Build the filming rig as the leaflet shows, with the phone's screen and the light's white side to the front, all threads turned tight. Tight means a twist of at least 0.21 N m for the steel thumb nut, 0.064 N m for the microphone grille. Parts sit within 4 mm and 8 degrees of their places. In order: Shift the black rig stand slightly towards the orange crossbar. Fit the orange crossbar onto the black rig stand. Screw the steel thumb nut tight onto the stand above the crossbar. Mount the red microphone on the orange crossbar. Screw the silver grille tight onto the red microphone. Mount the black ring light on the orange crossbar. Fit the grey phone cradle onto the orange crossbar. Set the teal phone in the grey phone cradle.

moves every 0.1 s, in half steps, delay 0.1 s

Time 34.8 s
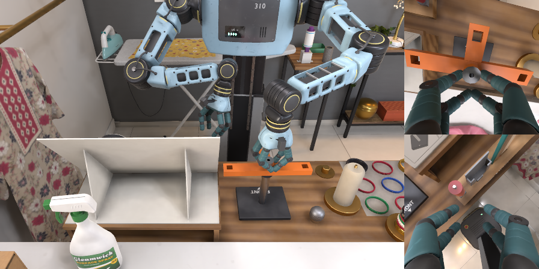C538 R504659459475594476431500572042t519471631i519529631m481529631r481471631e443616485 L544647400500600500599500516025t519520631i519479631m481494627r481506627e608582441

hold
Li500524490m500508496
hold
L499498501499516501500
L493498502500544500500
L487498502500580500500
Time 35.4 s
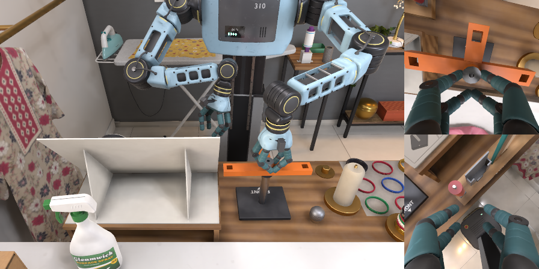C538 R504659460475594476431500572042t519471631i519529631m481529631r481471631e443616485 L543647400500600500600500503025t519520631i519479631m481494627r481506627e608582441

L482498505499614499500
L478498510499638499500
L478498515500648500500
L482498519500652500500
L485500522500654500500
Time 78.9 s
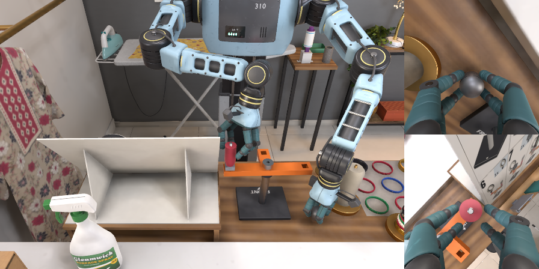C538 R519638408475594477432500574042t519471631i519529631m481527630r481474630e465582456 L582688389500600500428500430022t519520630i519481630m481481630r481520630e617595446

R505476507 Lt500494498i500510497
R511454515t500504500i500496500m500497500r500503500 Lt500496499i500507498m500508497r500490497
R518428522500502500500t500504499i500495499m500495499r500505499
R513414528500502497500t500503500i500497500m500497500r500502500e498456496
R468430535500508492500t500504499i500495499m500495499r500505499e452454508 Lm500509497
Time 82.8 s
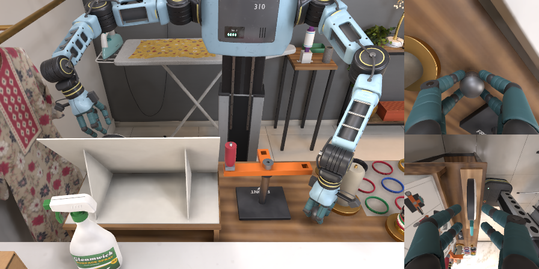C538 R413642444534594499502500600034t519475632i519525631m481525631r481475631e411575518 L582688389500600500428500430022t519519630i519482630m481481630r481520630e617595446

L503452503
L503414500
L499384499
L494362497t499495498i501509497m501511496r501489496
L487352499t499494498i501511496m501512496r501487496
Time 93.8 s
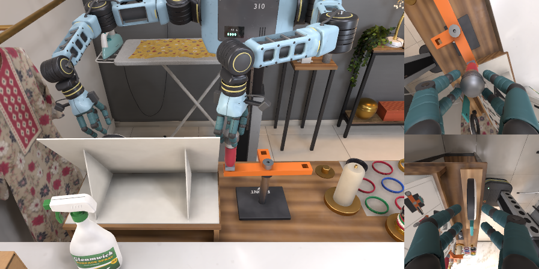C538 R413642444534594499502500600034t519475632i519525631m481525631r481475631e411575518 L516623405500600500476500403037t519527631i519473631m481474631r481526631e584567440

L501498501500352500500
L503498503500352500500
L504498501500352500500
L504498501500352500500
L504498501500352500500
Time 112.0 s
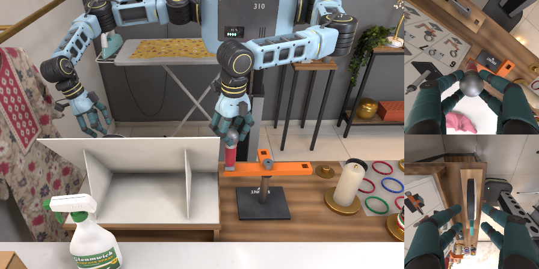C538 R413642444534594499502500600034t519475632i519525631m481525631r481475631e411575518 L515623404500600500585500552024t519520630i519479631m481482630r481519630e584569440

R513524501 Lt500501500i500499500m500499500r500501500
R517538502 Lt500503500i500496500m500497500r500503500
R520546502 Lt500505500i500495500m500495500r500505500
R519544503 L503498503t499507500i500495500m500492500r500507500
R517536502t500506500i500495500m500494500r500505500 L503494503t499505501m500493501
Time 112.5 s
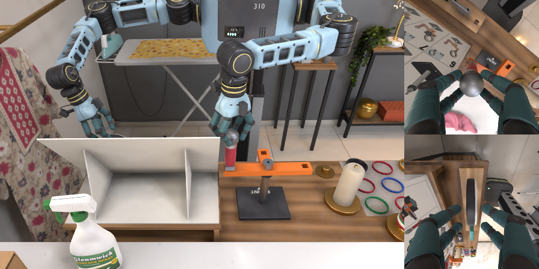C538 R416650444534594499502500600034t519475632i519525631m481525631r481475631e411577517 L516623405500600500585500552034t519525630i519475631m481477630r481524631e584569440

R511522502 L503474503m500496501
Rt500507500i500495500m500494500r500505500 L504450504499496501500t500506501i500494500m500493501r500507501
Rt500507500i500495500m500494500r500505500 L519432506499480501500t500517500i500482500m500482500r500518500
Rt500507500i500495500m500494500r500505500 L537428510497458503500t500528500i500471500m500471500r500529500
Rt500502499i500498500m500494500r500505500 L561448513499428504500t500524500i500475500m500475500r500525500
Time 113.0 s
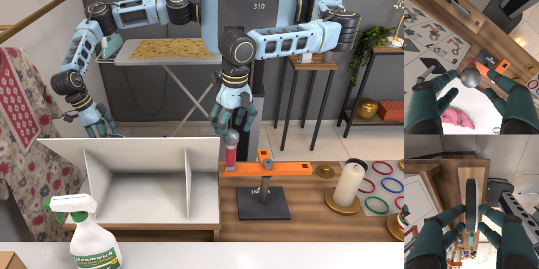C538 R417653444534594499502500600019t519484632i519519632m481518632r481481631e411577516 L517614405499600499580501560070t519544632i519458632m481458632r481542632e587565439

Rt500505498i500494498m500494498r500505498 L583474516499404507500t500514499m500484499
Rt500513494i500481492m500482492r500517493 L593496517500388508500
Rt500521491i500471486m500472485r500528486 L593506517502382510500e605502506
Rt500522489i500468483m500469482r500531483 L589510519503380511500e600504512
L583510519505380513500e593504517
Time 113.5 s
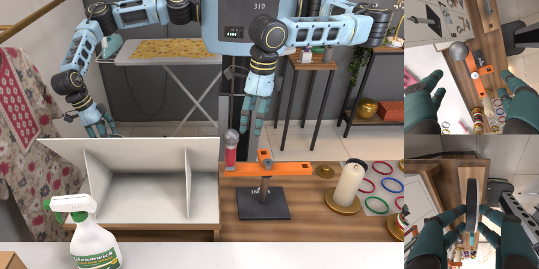C538 R417653444534594499502500600016t519486631i519518631m481516631r481484631e411577516 L534612408494600496518505598099t519558631i519443631m481443631r481558631e608564440

Rr500530484 L579510518506380514500e590504523
L577510516508380512500e580506525
L576510515509380514500
L576508515511380515500
L573508515511380515500
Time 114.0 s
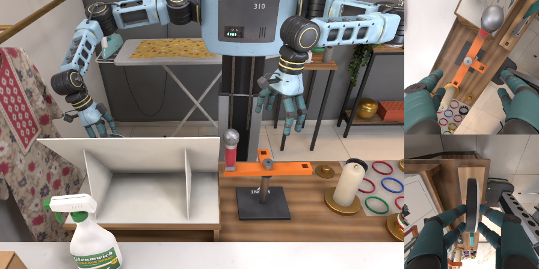C538 R417653444534594499502500600016t519486631i519518631m481516631r481484631e411577516 L549614411488599493438498578099t519558631i519443631m481442631r481558631e626565446

L573506515512380516500
L570506515515380516500
L570506515516380518500
L571506514516380518500
L571506514518382519500e562504554
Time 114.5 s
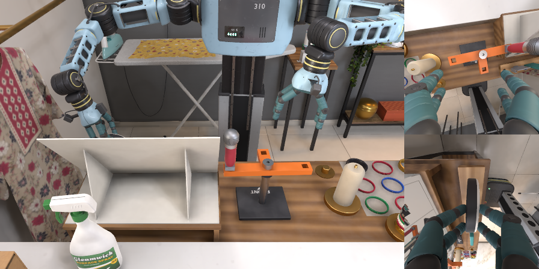C538 R417653444534594499502500600016t519486631i519518631m481516631r481484631e411577516 L563615413483598491402483504099t519558631i519443631m481442631r481558631e640568455

L573506515518382519500e561502558
L573506515521382519500
L574504516522382520500
L576504515524384522500
L577504516525384523500
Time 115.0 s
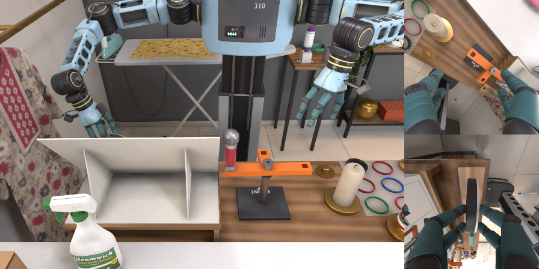C538 R417653444534594499502500600016t519486631i519518631m481516631r481484631e411577516 L578616416477597487435475428099t519558631i519443631m481442631r481558631e652569468

L580506516525384523500
L584506517527384524500
L590508517528386523500
L593512517529390524500
L589520516528398523500
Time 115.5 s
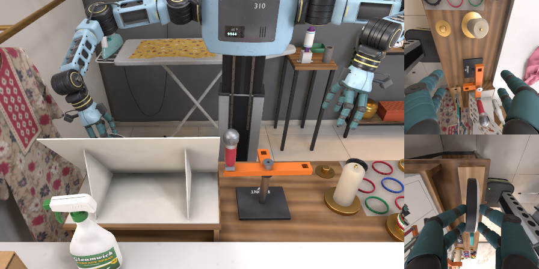C538 R417653444534594499502500600016t519486631i519518631m481516631r481484631e411577516 L595618419472595485513488402099t519558631i519443631m481442631r481558631e661570485

L563530511522422517500
L533538506515450511500
L510530501
L501518499
L500506500500498500500
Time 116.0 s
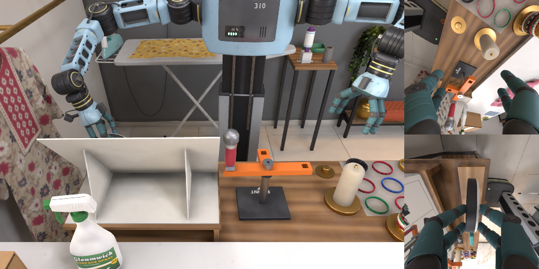C538 R417653444534594499502500600016t519486631i519518631m481516631r481484631e411577516 L602624420470594484548500412099t519558631i519443631m481442631r481558631e663571492

Rt500520491i500468483m500469482
hold
hold
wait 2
L499500501
R499500501
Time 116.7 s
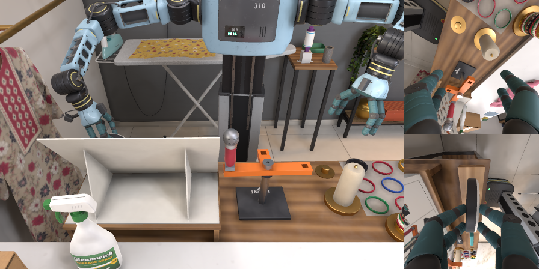C538 R417653444534594499502500600016t519486631i519518631m481515631r481484631e411577516 L602624420470594484548500412099t519558631i519443631m481442631r481558631e663571492

L499500501
hold
hold
R501478501
R504458504
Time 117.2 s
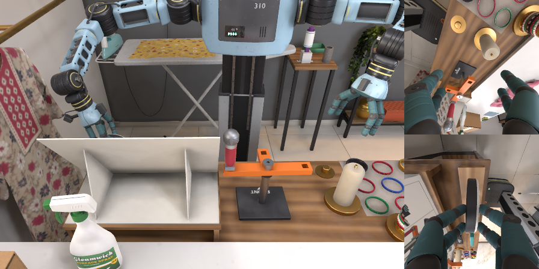C538 R417653444534594499502500600016t519486631i519518631m481515631r481484631e411577516 L602624420470594484548500412099t519558631i519443631m481442631r481558631e663571491

R512434514
R527420527
R550408543
R573404553
R596406558
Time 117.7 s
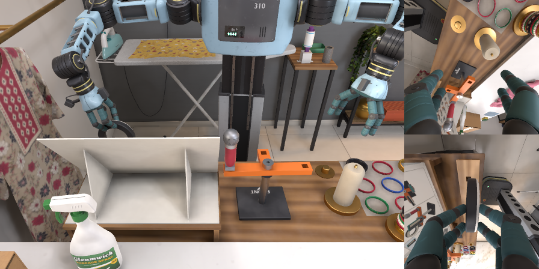C538 R423637449534594499502501600016t519486631i519518631m481515631r481484631e410571525 L602624420470594484548500412099t519558631i519443631m481442631r481558631e663571492

R610414557501498499500
R621422548
R631430541e501496523
R637438530503496497500
R641446520
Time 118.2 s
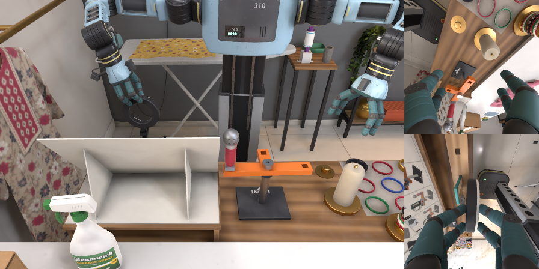C538 R447621458533594499501500600016t519486631i519518631m481515631r481484631e411568533 L602624420470594484548500412099t519558631i519443631m481442631r481558631e663571491

R645454510
R647458502500498497500
R650464490500498497500
R649470482500496497500
R649474473
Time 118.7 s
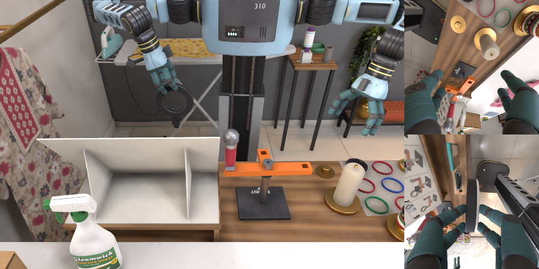C538 R477613458533594500500500600016t519486631i519518631m481515631r481484631e411572517 L602624420470594484548500412099t519558631i519443631m481442631r481558631e663571491

R648476465e541524337
R647480458500498497500e559516334
R646484452
R643486447499498499500
R642486440499498499500
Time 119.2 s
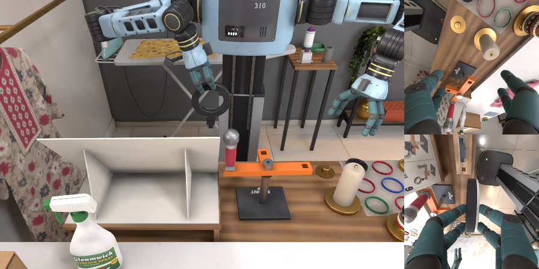C538 R506610449533594502498499600016t519486631i519518631m481515631r481484631e422575484 L602624420470594484548500412099t519558631i519443631m481442631r481558631e663571491

R638488434
R635492429499498499500
R632492423
R628492419499498499500
R623492415
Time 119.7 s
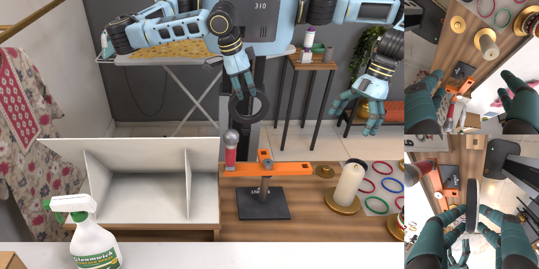C538 R533608434533594502496499600016t519486631i519518631m481515631r481484631e447574462 L602624420470594484548500412099t519558631i519443631m481442631r481558631e663571492

R622494411497498497500
R617494407
R613496403
R606498399
R596504401
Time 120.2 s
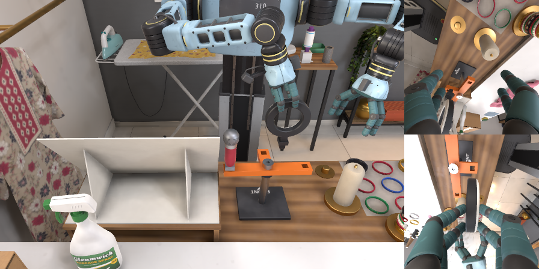C538 R557607414534594503495498600016t519486631i519518631m481515631r481484631e476571454 L603624420470594484548500412099t519558631i519443631m481442631r481558631e663571492

R572514424496500499500
R546522450
R522520476
Rt499519491i501468482m501468481r501530483
R500504500499500499500
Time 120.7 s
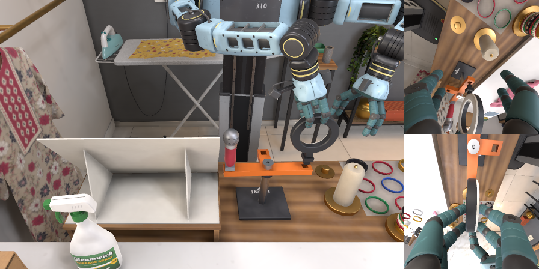C538 R568610404534594502494499600016t519486631i519517631m481515631r481484631e494569455 L603624420470594484548500412099t519558631i519443631m481442631r481558631e663571492

hold
hold
L500498503
hold
hold
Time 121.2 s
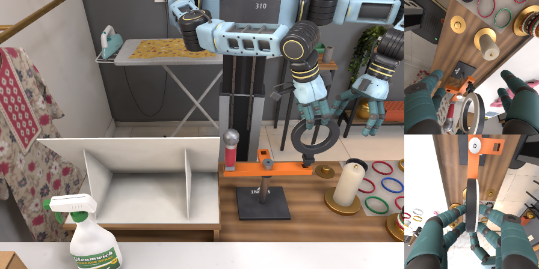C538 R568611403534594502494500600016t518486631i519517631m481515631r481484631e494569455 L603624420470594484548500412099t519558631i519443631m481442631r481558631e663571492

hold
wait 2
R495498506
hold
R493498505
hold
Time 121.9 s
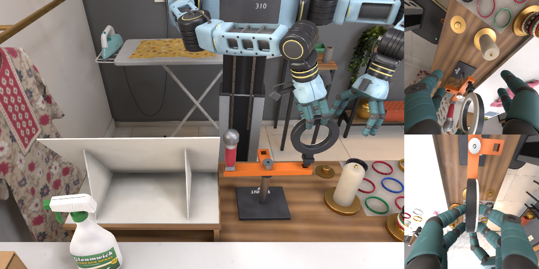C538 R568611404534594502494500600016t518486631i519517631m481515631r481484631e493569455 L603624420470594484548500412099t519558631i519443631m481442631r481558631e663571492

hold
hold
R497504506t500523490i500464479m500464477r500534480
R498510509t500525488i500461475m500461473r500537476
R498520509t500526487i500461474m500461472r500538475
R496526507
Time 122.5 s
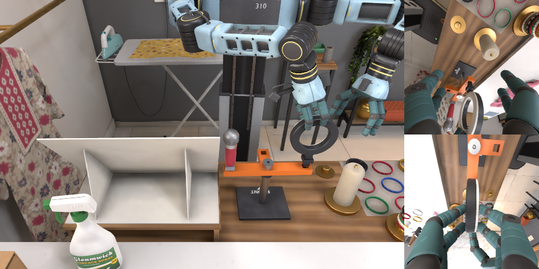C538 R567612404534594502494500600015t518486631i519517631m481515631r481484631e492570455 L603624420470594484548500412099t519558631i519443631m481442631r481558631e663571492

R497530506
R497530506
R499530504
R499528501
R499522501
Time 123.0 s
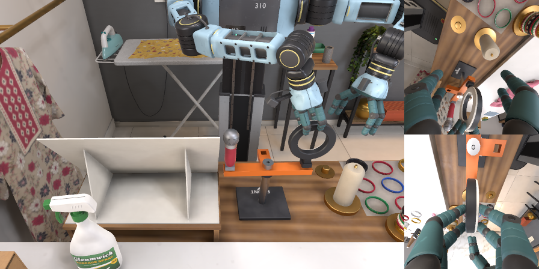C538 R567617404535594502494500600015t518486631i519517630m481515631r481484631e492573455 L602624420470594483548500412099t519558631i519443631m481442631r481558631e663571491

R499516501
hold
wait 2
R499506501
R499500501t500520491i500469483m500469481r500531483
Rt500507498i500489496m500488496r500511496
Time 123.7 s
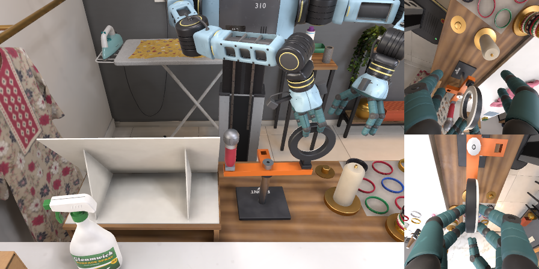C538 R567617404535594502494500600015t518485631i519517630m481515631r481484631e492573455 L602624420470594484548500412099t519558631i519443631m481442631r481558631e663571491

Rt500499500i500501500m500501500r500499500
R499500504t500497500i500503500m500503500r500497500
Rt500495500i500504500m500504500r500495500
Rt500490500i500508500m500508500r500491500
Rt500492500r500493500
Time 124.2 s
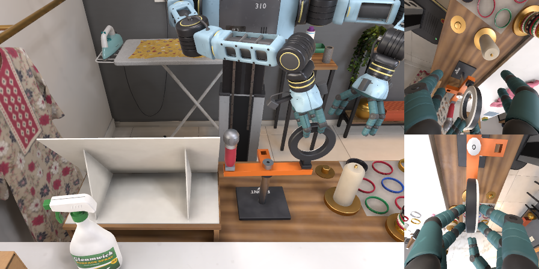C538 R567617404534594502494500600024t518481631i519521631m481519631r481479631e492573455 L603624420470594484548500412099t519558631i519443631m481442631r481558631e663571492

Rt500496500i500503500r500497500
Rm500502500
Ri500499500
hold
R497498503
R494494503
R489476503
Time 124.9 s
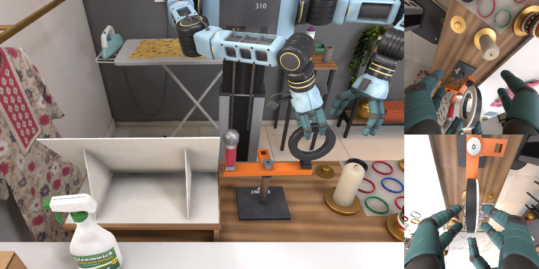C538 R567617404534594502494500600034t518475631i519525631m481525631r481475631e492573455 L603624420470594484548500412099t519558631i519443631m481442631r481558631e663571492

R478454504500498500500t500505500i500495500m500494500r500504500
R458442513496488499500
R436444528490474499500t500506500i500495500m500494500r500504500
R409480550480448498500i500496500r500504500
R390516567472424498500t500504499i500495499m500495498r500504499
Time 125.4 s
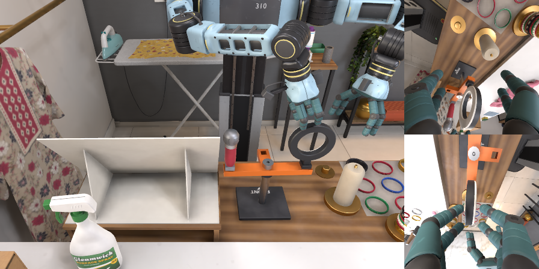C538 R561609406534594502486503599024t518481631i519521631m481520631r481479631e480570454 L603624420470594484548500412099t519558631i519443631m481442631r481558631e663571492

R379548576465404500500t500509497i500486496m500486495r500514496
R378562578462394500500t500499500i500499500m500500501r500502500
R382566573460388502500t500497501m500504501
R386566569460386502500m500506502r500495502
R390566565460384502500i500503501
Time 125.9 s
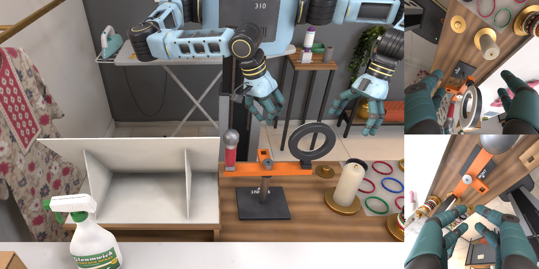C538 R537618420534594500429526565017t518483631i519516630m481516631r481484630e451579460 L602624420470594484548500412099t519558631i519443631m481442631r481558631e663571492

R392566559460384502500
R391564555460384502500
R392564550460384502500
R390564549460384502500
R390566546460384502500
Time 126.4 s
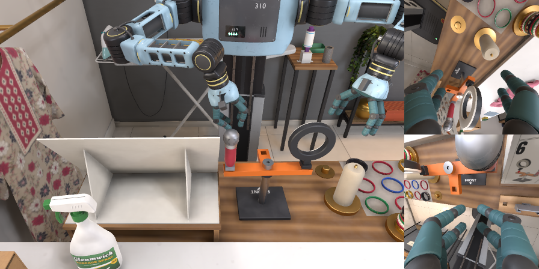C538 R515631430533594500407533485019t518482631i519518631m481517631r481482631e431585475 L602624420470594484548500412099t519558631i519443631m481442631r481558631e663571492

R386566545460386502500
R382568541460386502500
R376572538460386502500
R373578533460388502500
R377584526465398503500
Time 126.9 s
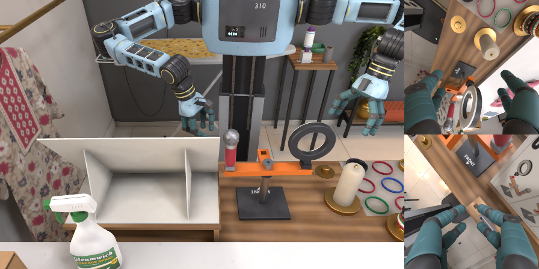C538 R491645438533594499450517415019t518482631i519518631m481517631r481482631e418585494 L602624420470594484548500412099t519558631i519443631m481442631r481558631e663571492

R390588516470414503500
R430580509479438502500
R468566503487464502500
R493542502493482502500
hold
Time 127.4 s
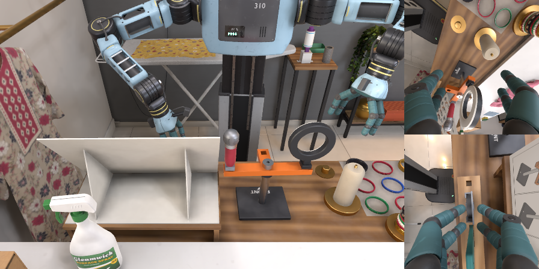C538 R475661440533595499496501400019t518482631i519518631m481517631r481482631e416587501 L602624420470594484548500412099t519558631i519443631m481442631r481558631e663571492

hold
hold
hold
hold
hold
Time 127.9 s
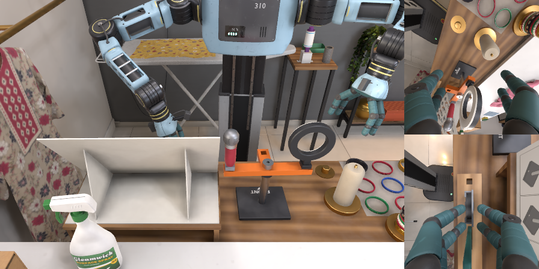C538 R475663441532595499498500400019t518482631i519518631m481517631r481482631e416587501 L602624420470594484548500412099t519558631i519443631m481442631r481558631e663571492

hold
R501498501
R503500500
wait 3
R504512501
R508526500
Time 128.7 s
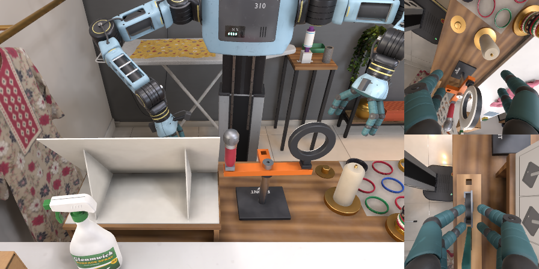C538 R475663440532595499498500400019t518482631i519518631m481517631r481482631e416588501 L602624420470594484548500412099t519558631i519443631m481442631r481558631e663571492

R513540501
R514548499500502500500
R514544502e511516483
R511536502e509512484
R509522502
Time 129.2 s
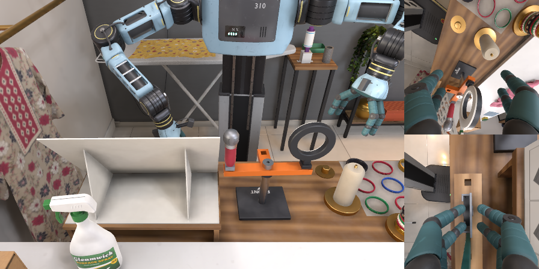C538 R478671440532595499497500400019t518482631i519518631m481517631r481482631e418591497 L602624420470594484548500412099t519558631i519443631m481442631r481558631e663571492

hold
hold
Rt500505500i500496500m500495500r500505500
hold
Rt500505500i500496500m500495500
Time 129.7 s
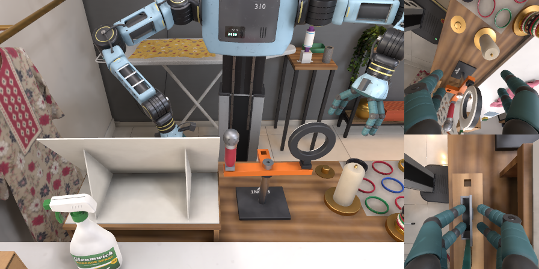C538 R479674440532595499497500400015t518484631i519516631m481515631r481484631e419592497 L602624420470594484548500412099t519558631i519443631m481442631r481558631e663571492

Rt500505500i500496500m500495500r500505500
Rt500505500i500496500m500495500r500505500
Rt500505500i500496500m500495500r500505500
Rt500505500i500496500m500495500r500505500
Rt500505500i500495500m500499500r500501500
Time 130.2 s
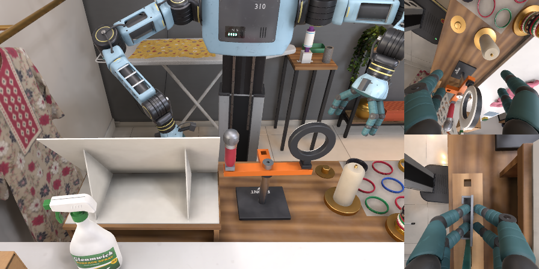C538 R479674440532595499497500400003t518492631i519511631m481509631r481490631e419592497 L602624420470594484548500412099t519558631i519443631m481442631r481558631e663571492

Rt500505498i500493497m500492497r500508497
Rt500515491i500477487m500477486r500523487
Rt500523484i500465475m500465474r500535475
Rt500525483i500463472m500463471r500537472
Rt500524484r500536472
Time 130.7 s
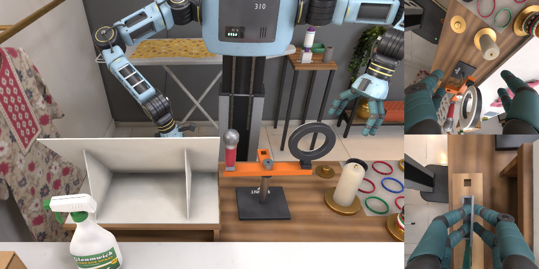C538 R479674440532595499497500400000t518495630i519508630m481507630r481493630e419592497 L602624420470594484548500412099t519558631i519443631m481442631r481558631e663571492

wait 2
R499478501
R500456503
R513428506
R530408511500498500500
R557392511
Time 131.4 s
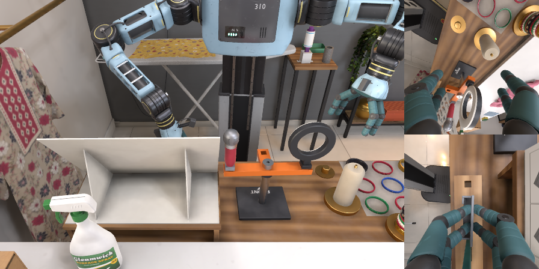C538 R480666440532595499497500400000t518495630i519508630m481507630r481493630e417589498 L602624420470594484548500412099t519558631i519443631m481442631r481558631e663571492

R578384509500496500500
R598382500
R607386489499496499500
R615392478499494499500e548484409
R620400469
